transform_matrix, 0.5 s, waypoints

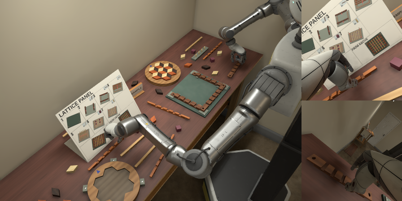R 413 -411 856, -6 -1 -100, -99 -10 6, 27, tips 14 21 134, 16 81 135, 7 47 80, -11 44 71. L 623 570 858, 5 0 -100, -100 -1 -5, 15, tips 15 -29 134, 16 -72 136, 7 -47 81, -11 -44 72. Base. Camera -44 1077 1966, 45 -54 -71, -78 -62 -2
right matrix: 0.096 -0.994 -0.057 0.413 -0.995 -0.096 -0.009 -0.411 0.004 0.058 -0.998 0.856; gripper: 0.027; thumb: 0.014 0.021 0.134; index: 0.016 0.081 0.135; middle: 0.007 0.047 0.080; ring: -0.011 0.044 0.071
left matrix: 0.006 -0.999 0.051 0.623 -1.000 -0.005 0.002 0.570 -0.002 -0.051 -0.999 0.858; gripper: 0.015; thumb: 0.015 -0.029 0.134; index: 0.016 -0.072 0.136; middle: 0.007 -0.047 0.081; ring: -0.011 -0.044 0.072
base: 0.000 0.000 0.000

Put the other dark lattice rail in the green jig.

right matrix: 0.097 -0.994 -0.047 0.414 -0.995 -0.097 -0.007 -0.409 0.003 0.047 -0.999 0.835; gripper: 0.021; thumb: 0.015 0.026 0.134; index: 0.016 0.074 0.135; middle: 0.006 0.047 0.079
left matrix: 0.006 -0.999 0.052 0.622 -1.000 -0.006 0.001 0.571 -0.001 -0.052 -0.999 0.858; index: 0.016 -0.073 0.135; middle: 0.007 -0.047 0.080
